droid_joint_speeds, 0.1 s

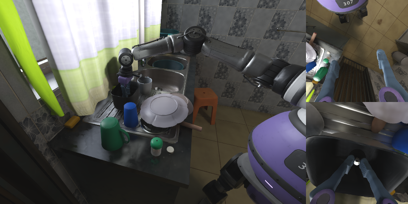R joints -59 115 31 54 117 -71 26, 482 -693 71, 5 -5 -100, 72 69 0, 16. L joints 132 10 -92 86 -49 97 -102, 377 -8 355, 0 0 -100, 0 100 0, 100. Torso joints 260. Camera 693 -64 510, -42 -68 -60, -87 50 4

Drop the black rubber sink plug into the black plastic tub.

[-0.15, 0.01, 0.00, -0.03, 0.07, 0.12, -0.04, 0.89, 0.00, -0.01, 0.00, -0.01, 0.00, 0.00, 0.00, 0.00, 0.001]
